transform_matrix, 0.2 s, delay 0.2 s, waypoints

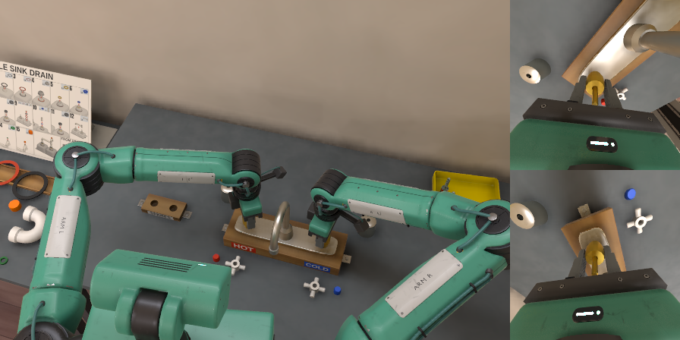R 491 -263 83, 1 1 -100, -93 38 0, 34. L 534 -68 84, 0 0 -100, -94 -35 0, 34. Base. Camera -222 -188 1260, 61 8 -79, 9 -100 -3
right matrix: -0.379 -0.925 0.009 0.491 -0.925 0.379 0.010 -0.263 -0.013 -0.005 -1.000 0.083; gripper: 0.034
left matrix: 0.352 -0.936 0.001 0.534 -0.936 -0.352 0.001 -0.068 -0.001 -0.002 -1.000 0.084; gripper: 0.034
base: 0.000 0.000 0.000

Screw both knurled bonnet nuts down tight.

right matrix: -0.384 -0.923 0.009 0.491 -0.923 0.384 0.006 -0.263 -0.009 -0.006 -1.000 0.083; gripper: 0.044
left matrix: 0.349 -0.937 0.008 0.533 -0.937 -0.349 0.002 -0.068 0.001 -0.008 -1.000 0.085; gripper: 0.044
